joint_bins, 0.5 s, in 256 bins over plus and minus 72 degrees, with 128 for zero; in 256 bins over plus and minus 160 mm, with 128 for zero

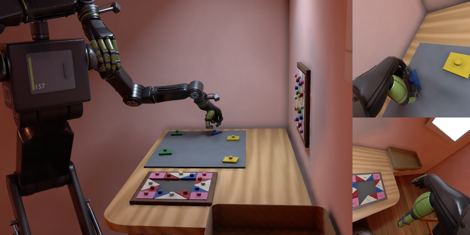R joints 117 6 -81 97 -99 98 -91, 419 76 1198, 0 0 -100, 100 0 0, 96, tips 15 -12 123, 21 106 124, 4 106 125, -13 107 122, -28 104 102. L joints -37 37 57 95 18 -80 63, 111 721 819, -1 -2 -100, 20 -98 1, 14, tips 18 -26 106, 17 -68 107, 6 -43 74, -10 -41 66, -21 -39 60. Torso joints 440. Base. Camera 1556 -438 1311, -81 54 -23, 56 83 -6

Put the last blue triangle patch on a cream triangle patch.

128 128 128 128 128 128 128 255 128 128 128 128 128 128 128 128 128 128 128 128 128 128 128 129 128 129 122 127 130 129 40 128 128 128 128 128 128 128 128 128 128 128 128 128 128 128 128 128 128 128
